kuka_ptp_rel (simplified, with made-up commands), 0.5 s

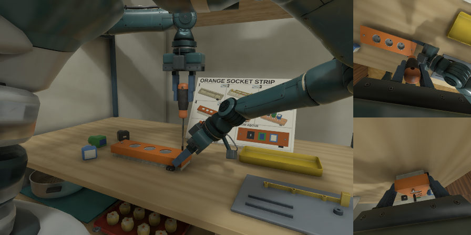R joints 56 48 -88 92 101 -35 -52, 460 -111 31, 14 66 -73, -98 21 1, 78. L joints 87 -7 -87 67 86 -92 -114, 460 -109 216, 1 0 -100, -13 -99 0, 33. Torso joints 450. Base. Camera -140 -244 281, 95 25 -20, 25 -97 1

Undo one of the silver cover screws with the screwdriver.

R: PTP_REL {A1 -0.03, A2 -0.05, A3 0.02, A4 -0.10, A5 0.07, A6 -0.03, A7 -0.09}
R: GRIP(67.7)
L: PTP_REL {A1 -0.99, A2 0.08, A3 -0.77, A4 -0.05, A5 -0.68, A6 0.88, A7 -1.43}
L: GRIP(0.0)
